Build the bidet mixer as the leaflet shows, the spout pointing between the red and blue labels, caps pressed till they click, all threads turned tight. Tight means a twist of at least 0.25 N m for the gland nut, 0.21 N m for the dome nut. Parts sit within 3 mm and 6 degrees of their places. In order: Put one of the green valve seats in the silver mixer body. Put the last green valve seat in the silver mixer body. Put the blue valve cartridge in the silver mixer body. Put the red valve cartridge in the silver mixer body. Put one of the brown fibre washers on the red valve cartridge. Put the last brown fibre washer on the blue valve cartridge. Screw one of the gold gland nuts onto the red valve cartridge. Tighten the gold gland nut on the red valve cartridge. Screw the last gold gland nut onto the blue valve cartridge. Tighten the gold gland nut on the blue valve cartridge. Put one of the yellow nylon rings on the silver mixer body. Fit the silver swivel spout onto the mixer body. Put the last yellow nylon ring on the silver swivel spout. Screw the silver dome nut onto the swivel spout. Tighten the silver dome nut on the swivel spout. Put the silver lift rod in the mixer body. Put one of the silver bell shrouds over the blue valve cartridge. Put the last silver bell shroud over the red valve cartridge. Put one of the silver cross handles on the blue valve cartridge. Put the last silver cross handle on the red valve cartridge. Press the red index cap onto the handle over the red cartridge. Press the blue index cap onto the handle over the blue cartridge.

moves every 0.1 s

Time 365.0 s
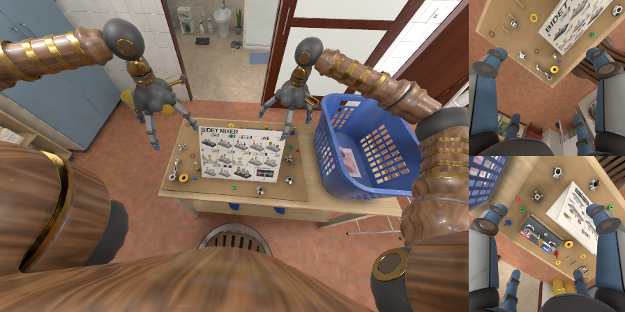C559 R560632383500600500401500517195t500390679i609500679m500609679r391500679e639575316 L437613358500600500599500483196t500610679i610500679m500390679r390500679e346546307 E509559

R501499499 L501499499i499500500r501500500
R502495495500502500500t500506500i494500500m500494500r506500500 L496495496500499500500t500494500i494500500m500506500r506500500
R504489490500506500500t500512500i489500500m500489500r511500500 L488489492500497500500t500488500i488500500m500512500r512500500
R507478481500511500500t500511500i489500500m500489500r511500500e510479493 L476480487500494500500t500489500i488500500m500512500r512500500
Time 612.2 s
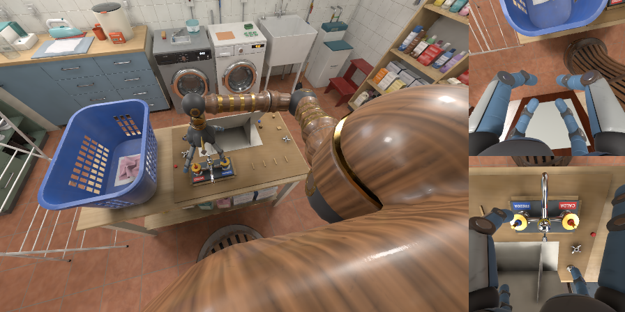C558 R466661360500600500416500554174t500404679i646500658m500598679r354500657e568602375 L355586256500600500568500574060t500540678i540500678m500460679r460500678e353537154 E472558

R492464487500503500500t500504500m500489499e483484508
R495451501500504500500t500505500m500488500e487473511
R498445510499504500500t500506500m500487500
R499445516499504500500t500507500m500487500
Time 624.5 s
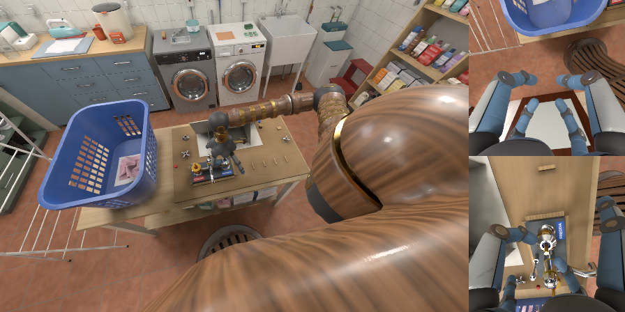C558 R488678358502600500436502423053t500462668i629500670m500535666r372500671e589595371 L354586256500600500568500574060t500540678i540500678m500460679r460500678e352538154 E472558

R490461498500505500500i516500489r484500489e488482510
R470472496500511500500t500501499i512500491r487500490e468494513
R451488494500517500500i507500494r490500491e448509513
R441500494499521500500r493500494e438517510
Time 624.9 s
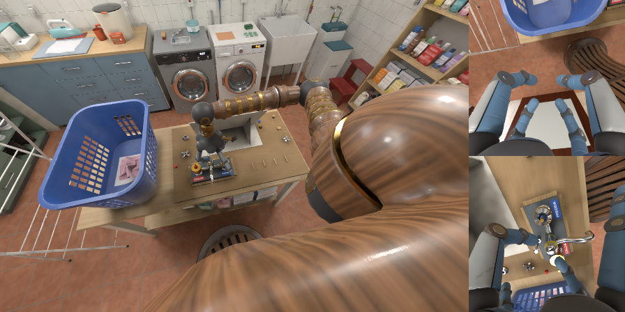C558 R472668357502600500421502438053t500464666i645500659m500536666r357500660e576592377 L354586256500600500568500574060t500540678i540500678m500460679r460500678e352538154 E472558

R439507494500523501500e438519505
R440510494501523501500t500499501i502500498e439517501
R442511497501523501500i503500497e441516497
R443513506501523501500e446515494
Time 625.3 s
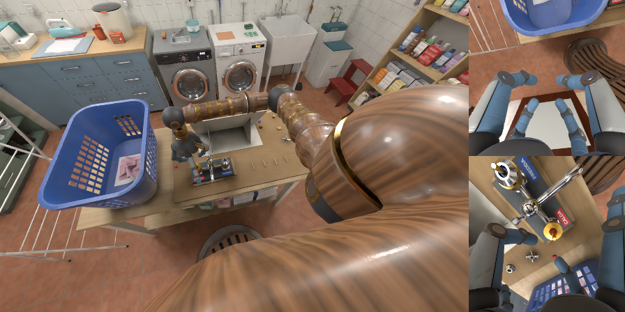C558 R448672355502600499406502466053t500463667i643500660m500536666r354500657e549599377 L355586256500600500568500574060t500540678i540500678m500460679r460500678e353537154 E472558

R445515516501523502500e450512492
R452516529501523502500i504500496e459509491
R461516542501523502500e468506492
R474516552501523502500e477503494
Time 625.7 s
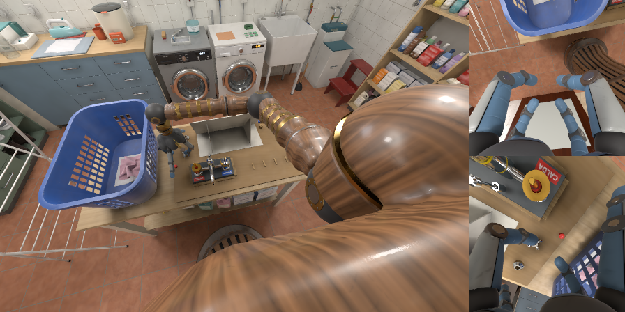C558 R425680370502600498400502506054t500463667i643500660m500536666r354500657e530603374 L355586256500600500568500574060t500540678i540500678m500460679r460500678e353537154 E472558

R484515557502523502500e483502495
R492513561502523502500e486501496
R497513562502523502500e486499497
R499515562502524501500
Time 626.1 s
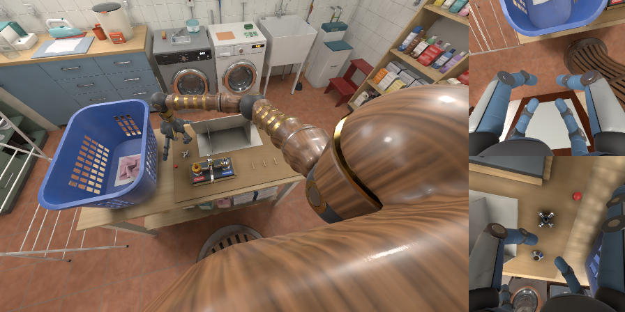C558 R421687397501600498409502541054t500463667i643500660m500536666r354500657e522603372 L355586256500600500568500574060t500540678i540500678m500460679r460500678e353537153 E472558

R498518559502523501500
R499524551502519501500
R501528540503514501500
R502525522503508501500
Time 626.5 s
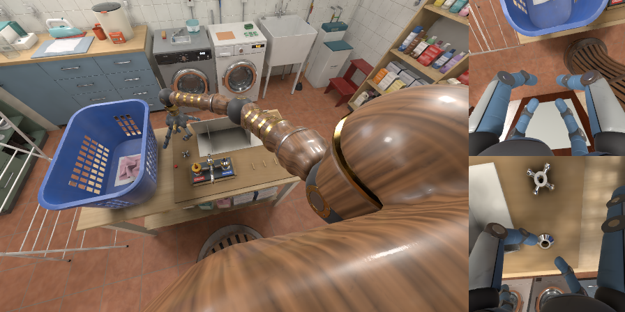C558 R420698416501600498423502563054t500463667i643500660m500536666r354500657e510604367 L355586256500600500568500574060t500540678i540500678m500460679r460500678e353537153 E472558

R503519508
R503509502
R502502501
hold
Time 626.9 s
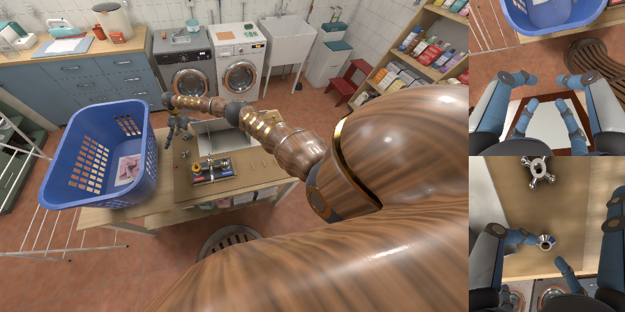C558 R420702417500600500423500564054t500463667i643500660m500536666r354500657e507606366 L355586256500600500568500574060t500540678i540500678m500460679r460500678e353537153 E472558

hold
R502506500
R502513499
R501513499
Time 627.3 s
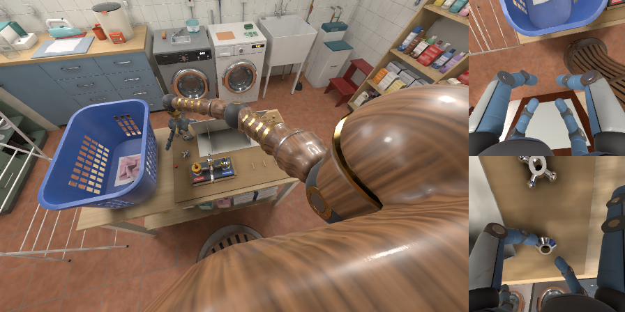C558 R420706417500600500423500564054t500463667i643500660m500536666r354500657e506607364 L355586256500600500568500574060t500540678i540500678m500460679r460500678e353537153 E472558

R502510500
R502505499
hold
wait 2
Rt500505496i503500497m500495497
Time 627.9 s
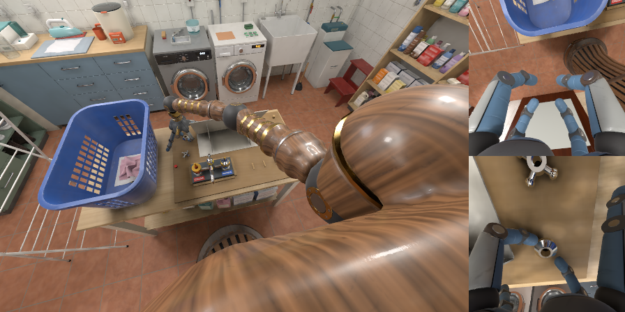C558 R420708417500600500423500564053t500463667i643500660m500536666r354500657e505608363 L355586256500600500568500574060t500540678i540500678m500460679r460500678e353537153 E472558

hold
Rm500495497
R502499499i503500497
Rm500494499
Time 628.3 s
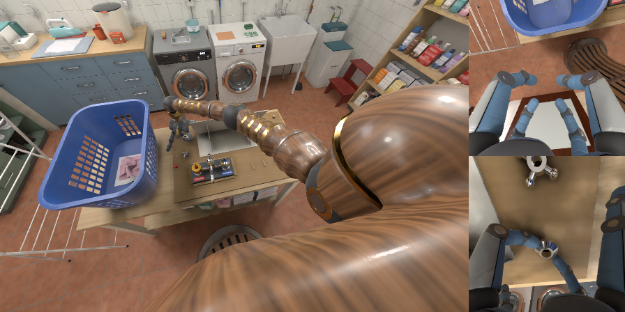C558 R420708417500600500423500564043t500468663i642500661m500531663r354500657e505609363 L355586256500600500568500574060t500540678i540500678m500460679r460500678e353537153 E472558

Rt500501500
Rt500502500m500495500
Rt500503500m500499500
Rt500500499m500497498r501500501
Rt500501498i500500499m500495496r506500505
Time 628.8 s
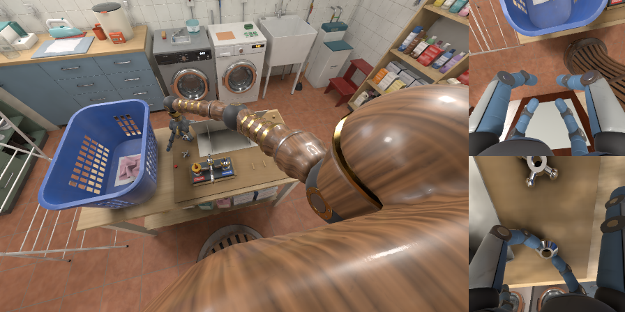C558 R420708417500600500423500564039t500469664i642500661m500528663r354500657e505609363 L355586256500600500568500574060t500540678i540500678m500460679r460500678e353537153 E472558

Ri497500502r507500506
Rt500503498i496500503m500494498r508500506
R501498499t500504498i497500502m500494498r508500506
R501497499i498500501m500493497r508500506
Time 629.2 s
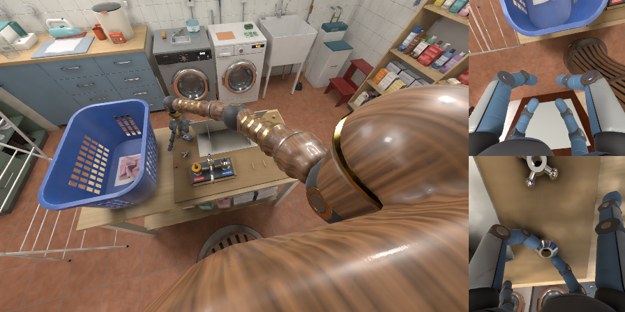C558 R420708417500600500423500564038t500468663i633500668m500526663r363500665e505608363 L355586256500600500568500574060t500540678i540500678m500460679r460500678e353537153 E472558

R502492499i498500501r508500505e498493503
R502483499r508500505
R502470499i502500499r508500505
R503456498i503500498r508500505
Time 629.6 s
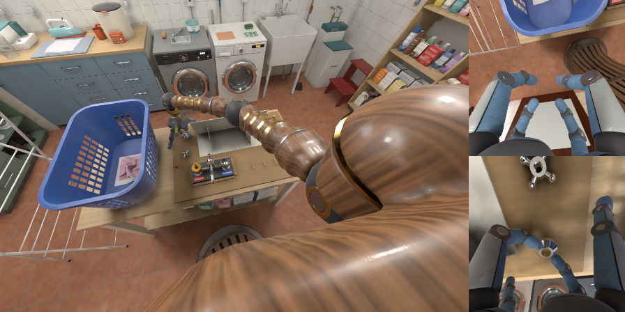C558 R420703417500600501423500564038t500468663i626500673m501526663r371500670e509605367 L355586256500600500568500574060t500540678i540500678m500460679r460500678e353537153 E472558

R503446496r509500505
R504442493499499500500e513477514
R505441489499498500500m499493497r505500502e513475514
R507441485499497499500r504500502e513476512
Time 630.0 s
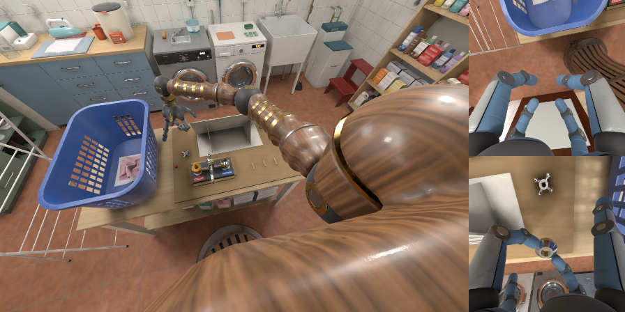C558 R421676414499600501422499563037t500468663i626500673m501525663r381500676e518596374 L355586256500600500568500574060t500540678i540500678m500460679r460500678e353537153 E472558

R509443480499496499500
R511446474499495500500
R513450468499495500500
R516457462499496499500e516486507
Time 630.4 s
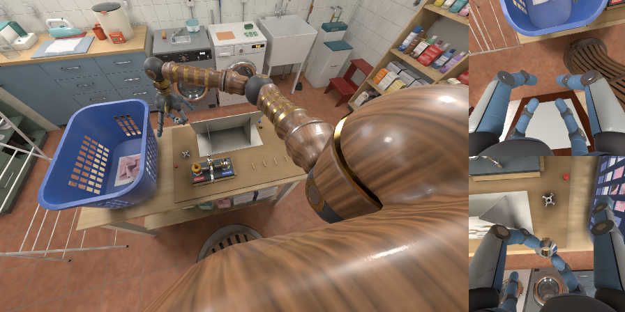C558 R425652403499600501418499557037t500468663i626500673m500525663r384500677e528589378 L355586256500600500568500574060t500540678i540500678m500460679r460500678e353537153 E472558

R518463456499496499500e516488506
R519468452499495499500e515493504
R520474449498496499500e516483506
R521481447498496499500e516481506
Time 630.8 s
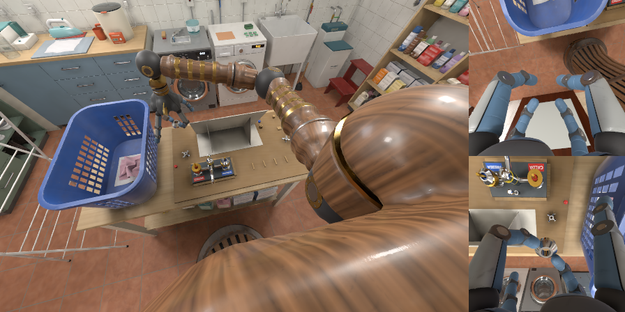C558 R433638382500600502415499552037t500468663i626500673m500525663r384500677e537583381 L355586256500600500568500574060t500540678i540500678m500460679r460500678e353538153 E472558

R522488445498495499500e514481505
R522496443498495500500e511487503
R522507445499496499500e508499501
R522518448498496499500m499493495r501500500e504513498
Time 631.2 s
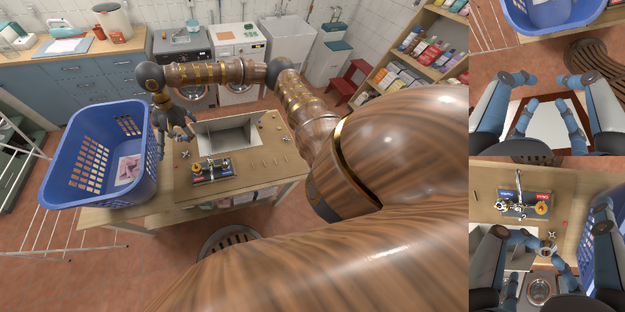C558 R442637358500600502411499546037t500468663i626500673m500525663r384500677e543578383 L355586256500600500568500574060t500540678i540500678m500460679r460500678e353537154 E472558

R520531459498496500500e508521497
R516544477499497500500
R512548493
R507544503
